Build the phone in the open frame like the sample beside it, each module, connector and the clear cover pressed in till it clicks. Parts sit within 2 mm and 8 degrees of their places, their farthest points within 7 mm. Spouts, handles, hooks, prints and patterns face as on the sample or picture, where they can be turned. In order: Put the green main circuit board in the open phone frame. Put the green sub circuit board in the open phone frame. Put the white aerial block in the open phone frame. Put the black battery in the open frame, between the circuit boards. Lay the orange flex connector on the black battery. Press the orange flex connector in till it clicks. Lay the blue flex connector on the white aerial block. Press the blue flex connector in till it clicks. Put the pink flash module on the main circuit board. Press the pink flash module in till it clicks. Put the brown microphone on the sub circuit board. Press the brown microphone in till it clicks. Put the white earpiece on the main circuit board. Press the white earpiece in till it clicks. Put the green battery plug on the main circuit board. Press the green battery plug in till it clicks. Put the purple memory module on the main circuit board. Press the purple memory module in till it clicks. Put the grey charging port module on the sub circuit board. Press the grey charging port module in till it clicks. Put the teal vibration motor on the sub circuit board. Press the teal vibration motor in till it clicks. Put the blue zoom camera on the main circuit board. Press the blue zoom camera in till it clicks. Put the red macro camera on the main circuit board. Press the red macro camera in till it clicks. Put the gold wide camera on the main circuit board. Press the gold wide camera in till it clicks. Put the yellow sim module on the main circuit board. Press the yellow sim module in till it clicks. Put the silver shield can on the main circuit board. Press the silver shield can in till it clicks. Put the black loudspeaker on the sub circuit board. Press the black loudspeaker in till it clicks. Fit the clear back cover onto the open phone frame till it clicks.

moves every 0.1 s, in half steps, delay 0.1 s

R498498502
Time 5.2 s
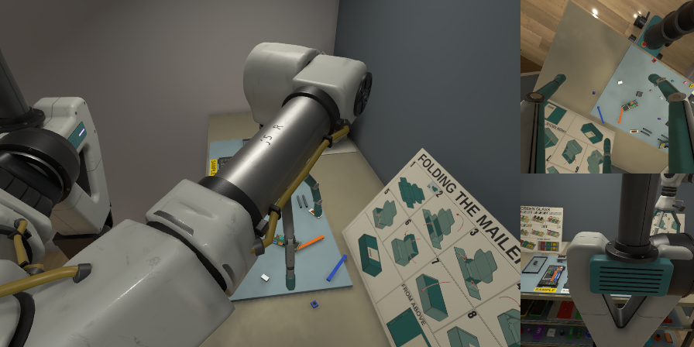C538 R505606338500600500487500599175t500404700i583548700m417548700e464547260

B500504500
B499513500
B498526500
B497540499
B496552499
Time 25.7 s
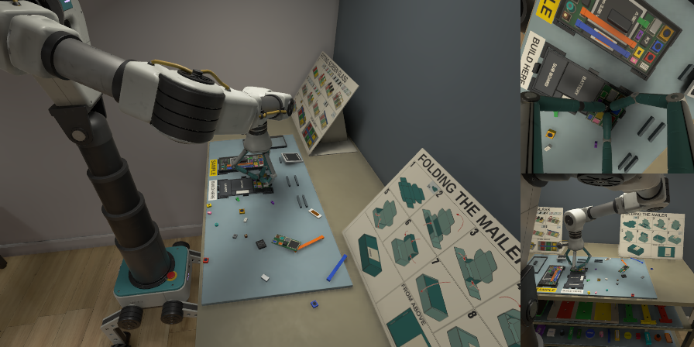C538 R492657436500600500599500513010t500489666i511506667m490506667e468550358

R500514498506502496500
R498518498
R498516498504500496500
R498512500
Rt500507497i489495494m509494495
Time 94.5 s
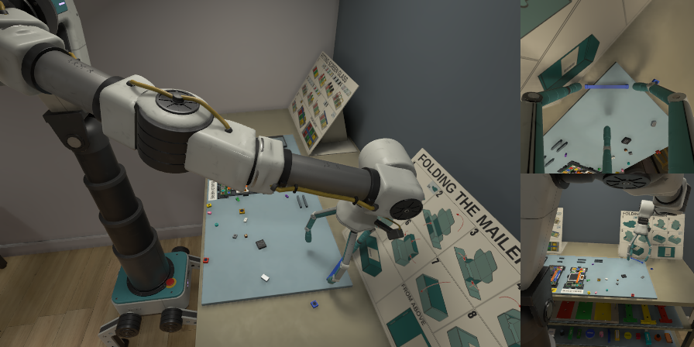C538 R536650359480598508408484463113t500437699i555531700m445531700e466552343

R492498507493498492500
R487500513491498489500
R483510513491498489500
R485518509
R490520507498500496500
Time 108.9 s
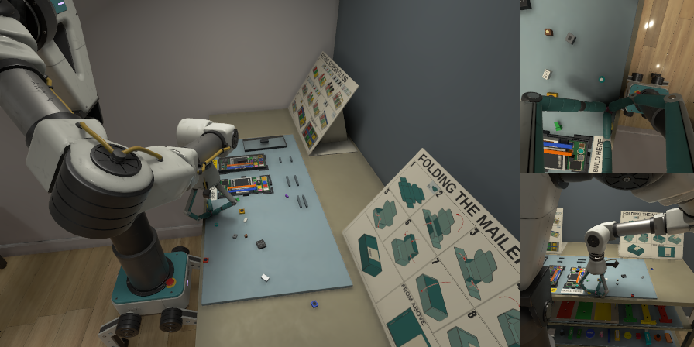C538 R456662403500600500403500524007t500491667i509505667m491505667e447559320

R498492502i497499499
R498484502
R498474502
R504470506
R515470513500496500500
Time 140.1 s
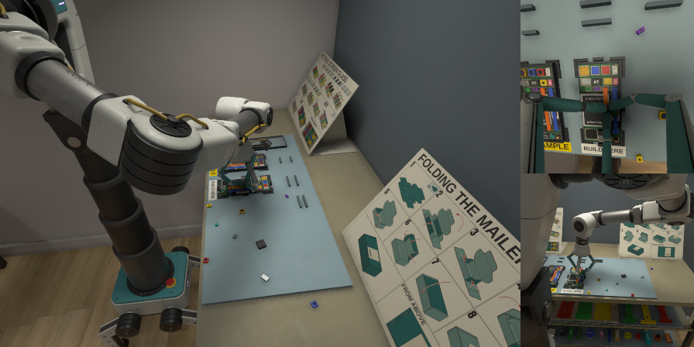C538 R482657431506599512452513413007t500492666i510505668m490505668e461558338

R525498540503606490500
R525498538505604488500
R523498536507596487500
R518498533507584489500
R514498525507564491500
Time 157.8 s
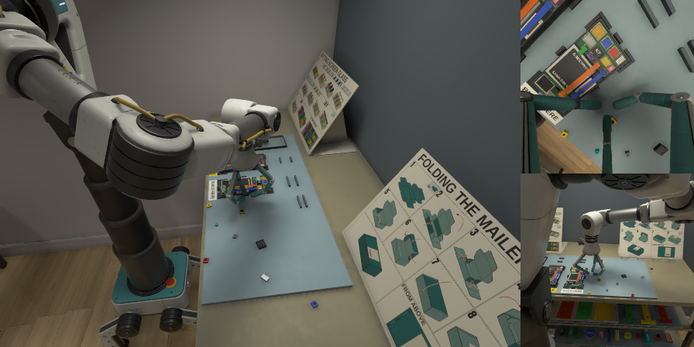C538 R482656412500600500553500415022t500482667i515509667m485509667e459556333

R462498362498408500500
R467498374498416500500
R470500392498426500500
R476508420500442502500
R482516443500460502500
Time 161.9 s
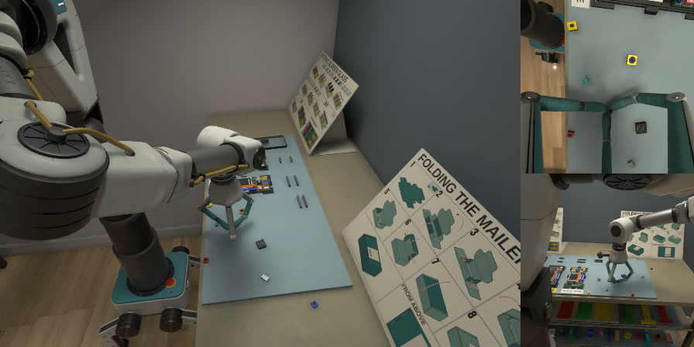C538 R474657382500600500596500471010t500490666i512506667m489505667e443545309

R471494602498476500500
R466496619500472500500
R463498627500468500500
R461498631500468500500
R459498631500468500500
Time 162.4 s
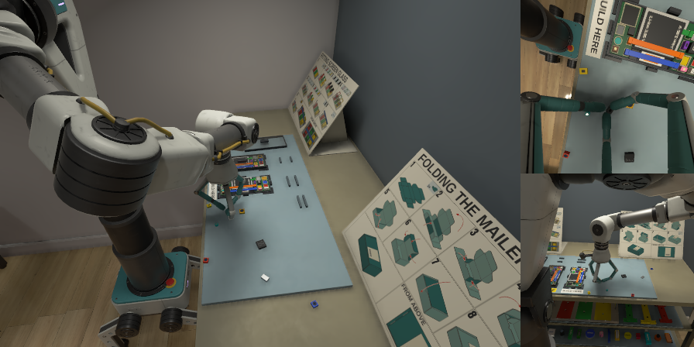C538 R468656403500600500599500488010t500490666i512506667m489505667e452550320

R461498629500468500500
R462498619500472500500
R467498605500474500500
R476502580500480500500
R482506555
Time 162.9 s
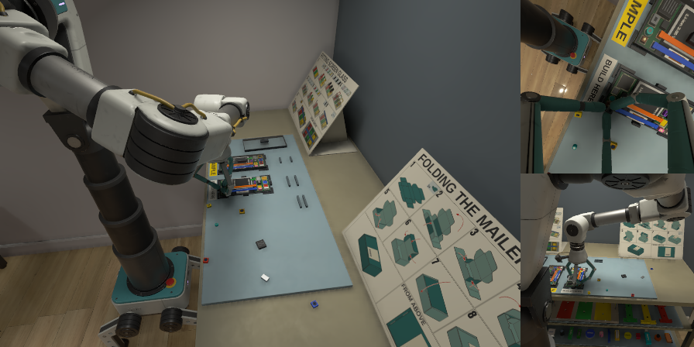C538 R462656426500600499600500508010t500490666i512506667m489505667e463556340

R488506531
R493504515502496500500
R496500506
hold
hold
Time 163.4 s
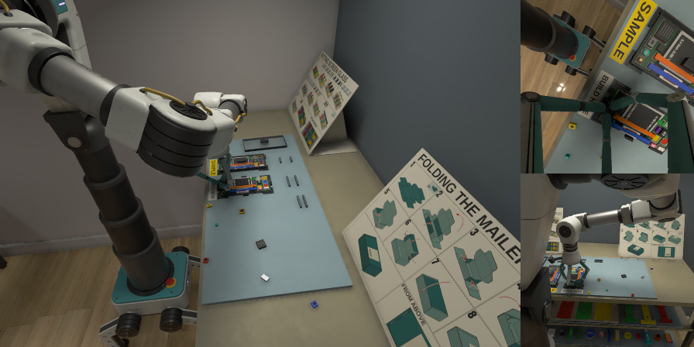C538 R460657431499600500599501513010t500490666i512506667m489505667e465558347

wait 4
R498504502
R498510502498500498500
R498514502
R498514502
R496510502
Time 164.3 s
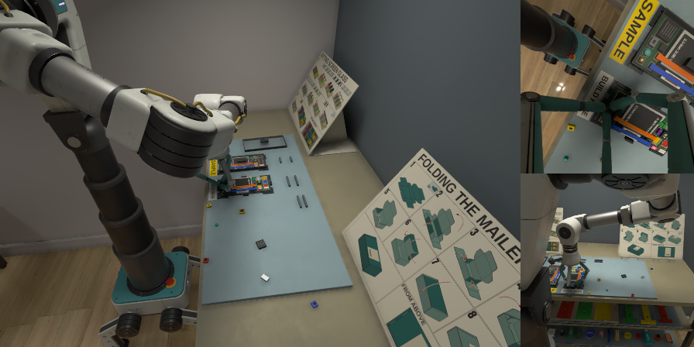C538 R460659431500600500599500513010t500490666i512506667m489505667e465558347

R496506502
Rt500499500i498500499m502500499
Rt500496501i501501500m499502500
Rt500494501i502502500m497503500
Ri503502500
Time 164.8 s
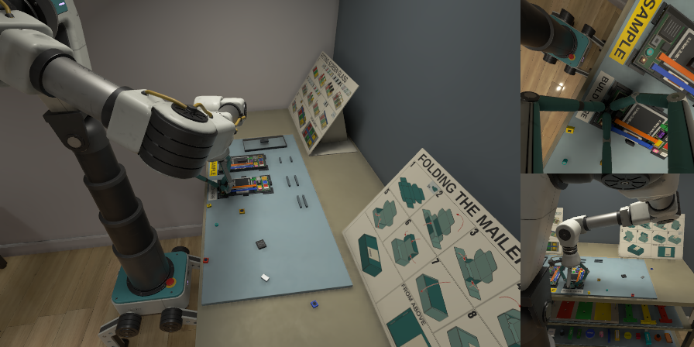C538 R460660431500600499599500513013t500487667i512506667m489506667e465559348

hold
Ri501501500
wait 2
R498490500
R500484500t500503500i498499500m503499500
R504484502t500505500i496498500m504498500
R510488503m504497500
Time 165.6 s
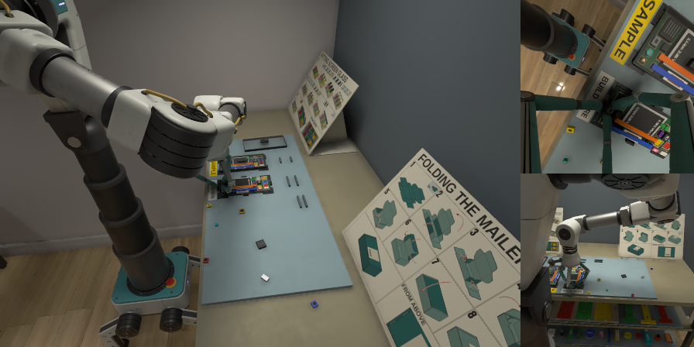C538 R460659431500600499599500513019t500484667i514508667m486508668e465559348

Rt500505500i496498500m504497500
R506498504t500505500i496498500m504497500
Rt500505500i496498500m505498500
R498502502t500505500i496497500m505498500
R498504502t500505500i496497500m505498500
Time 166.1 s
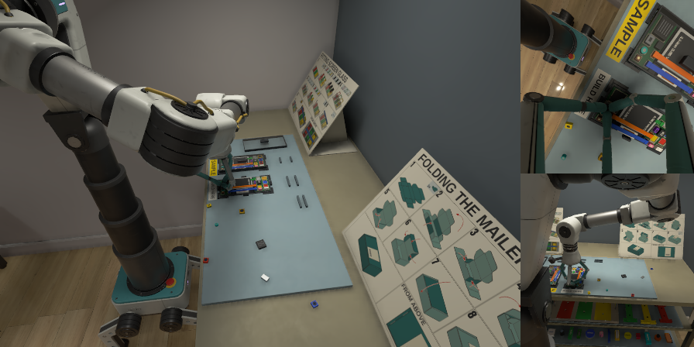C538 R462658431500600499599500513003t500493667i508505667m493504668e465558348

R498508502i496497500
R498512502t500502499i498499499m502498498
R498516502t500503498i496498498m504497497
R498520500t500508494i490494493m511493492
R498524500t500513491i484490489m517489488
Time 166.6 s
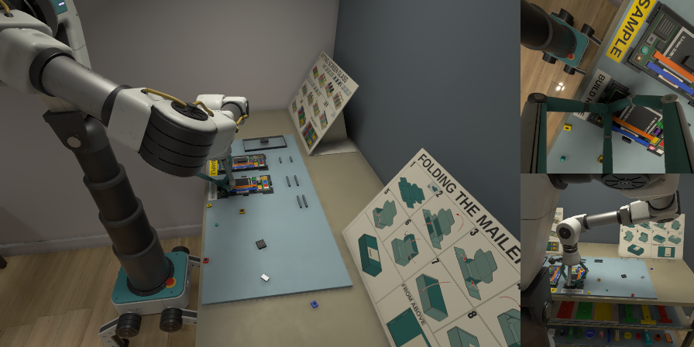C538 R462659432500600500599500513000t500496667i505504668m495504668e465558348

R498526502500500500500t500515490i482489487m519488486
R498528502m519488488
hold
R500526500i483489490
hold
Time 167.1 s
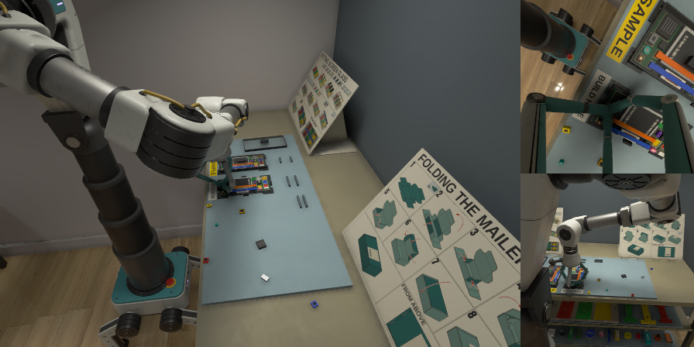C538 R462661432501600500599499513000t500497664i505503664m496503665e465559348

hold
hold
R498506500
R498486498
R497474488
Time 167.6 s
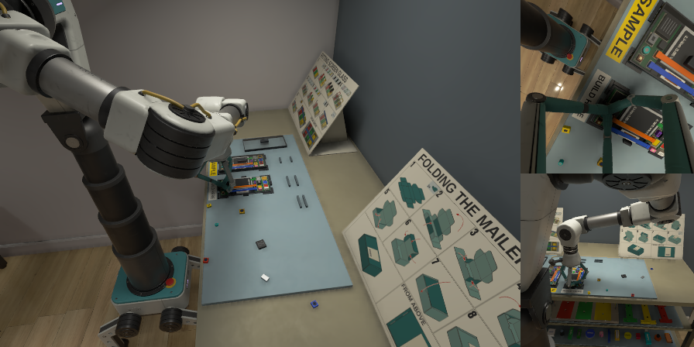C538 R462660432501600500599499513000t500497664i505503665m496503665e465559348

R498470474t500514492i483490490m518489489
R496474448t500508495i489494493m512493493
R497484424t500496499i500500498m500500498
R497492400t500488502i509505501m491505501
R498496384t500488502i509506501m490506501e454462393
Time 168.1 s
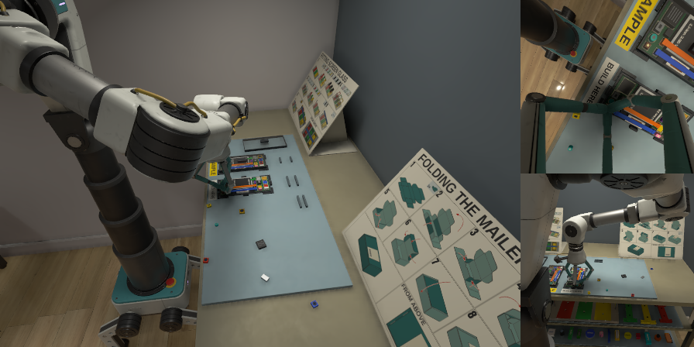C538 R462657423500600500599500513000t500494665i505503666m495503666e463556341

R497496376i508505502m492505502
R499496374
R498498384
R497500400
R497506424
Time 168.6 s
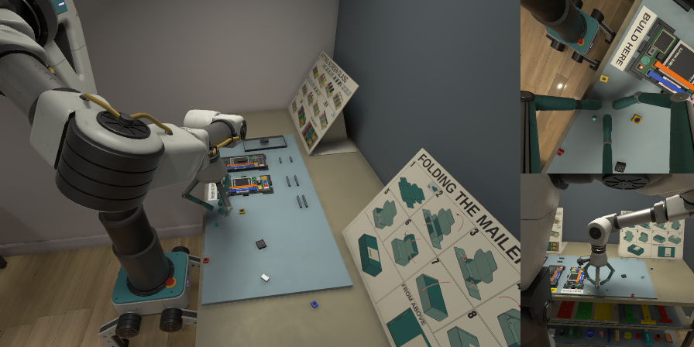C538 R462656400500600500599500513020t500483667i514508667m486508668e453549321

R498512448
R498512470
hold
hold
hold
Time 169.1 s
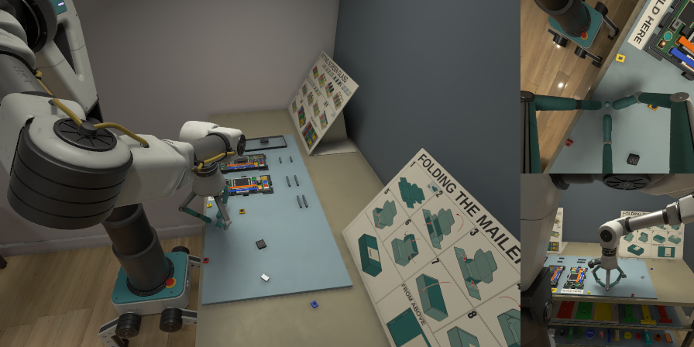C538 R462658391500600500599500513020t500483667i514508667m486508668e447547313

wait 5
R498508502
R498518502
R498522502
R498518502
R498510502
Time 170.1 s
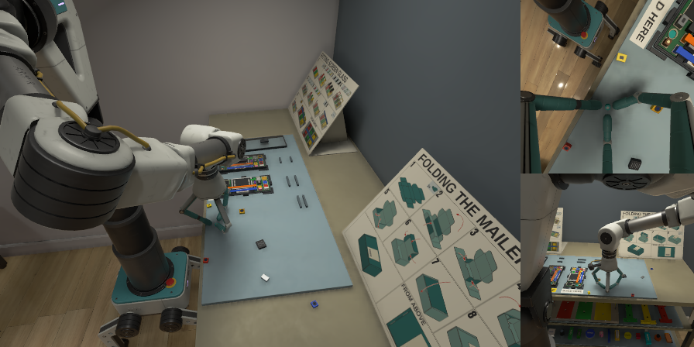C538 R462661391500600500599500513020t500483667i514508667m486508668e447548314

hold
R498502502
hold
Rt500505500i496498500m504497500
hold
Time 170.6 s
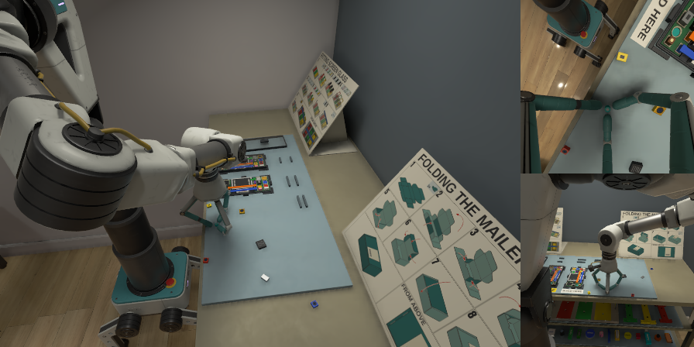C538 R462662391500600500599500513020t500484667i514508667m486508668e447549314

Rt500505500i496497500m504497500
Rt500505500i496497500m505497500
Rt500505500i496497500m505498500
Rt500501500i499500500m501500500
R498498502t500502498i497499498m503499497
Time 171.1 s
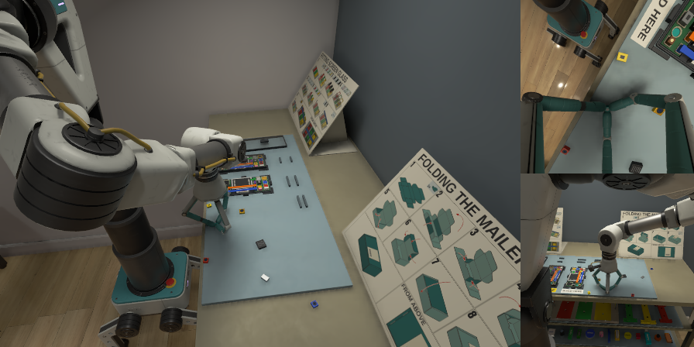C538 R462662391500600500599500513006t500491668i509505668m492505669e447549314

Rm503498497
R498496502
R498492502t500501499
R498484502
R498474502
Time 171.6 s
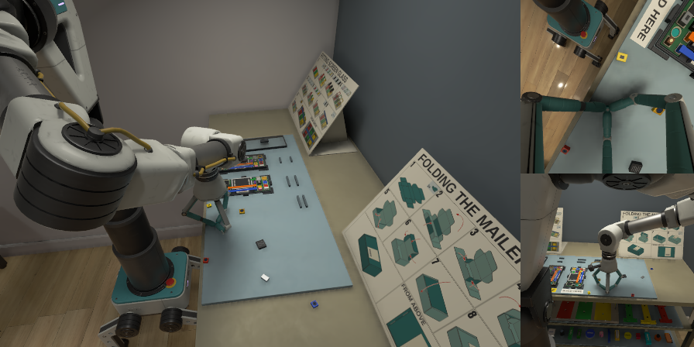C538 R462662391500600500599500513006t500491667i509505667m492504667e447548314

R497470510m502499499
R498470524
R498476550
R500486580
R500492610
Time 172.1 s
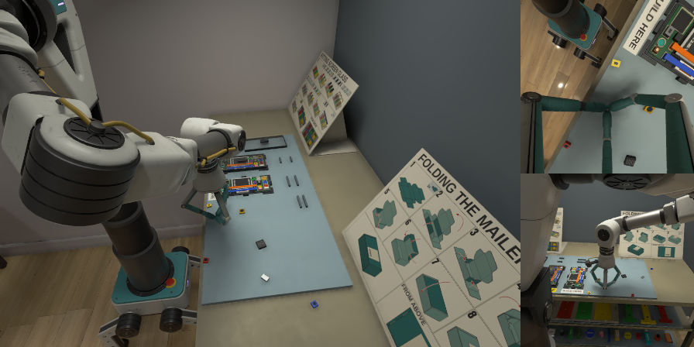C538 R462657395500600500599500513006t500491667i509505667m492504667e448547315

R500496634e568530603
R500498640
R500498634
R498500610
R498502580
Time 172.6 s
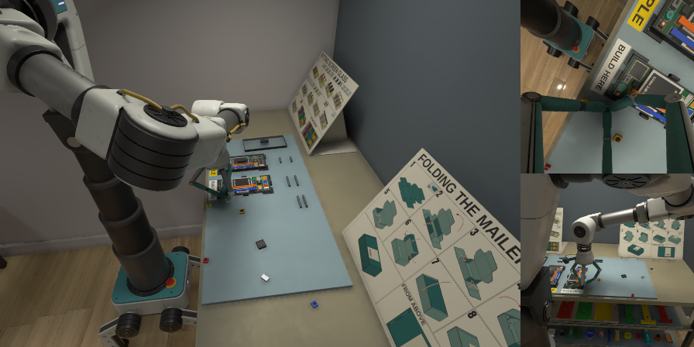C538 R462657419500600499599500513006t500491667i509505667m492504667e461553334

R498502550
R498502526
hold
hold
Rt500501500i498498498
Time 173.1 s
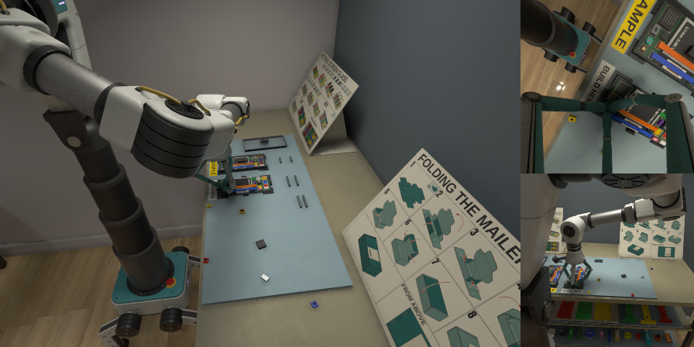C538 R462658427500600499599500513006t500491667i509505667m492504667e464556344

hold
hold
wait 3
R498500502
R498502502
R498506502
